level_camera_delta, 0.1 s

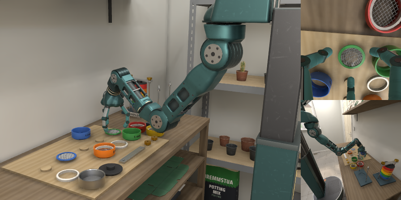R -161 459 1329, 0 100 0, 59 0 -80, 92, tips 0 -54 152, 47 27 153, -47 27 153. Base. Camera 509, 0 25 97, 100 -2 0

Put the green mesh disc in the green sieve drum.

R501516500500500500492t500505500i494496499m506496500
